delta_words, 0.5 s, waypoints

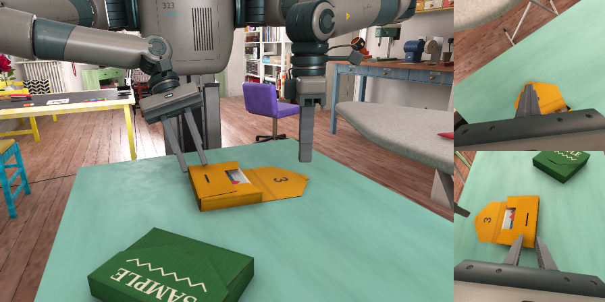R -80 242 631, 32 86 -40, -94 25 -22, 33. L 156 229 618, 1 100 1, -9 1 -100, 0. Base. Camera 280, -1 33 95, 100 4 0

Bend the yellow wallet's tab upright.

R down 4 tipaway 0 close 1 L right 19 down 19 away 4 tipaway 1 cw 44 open 1
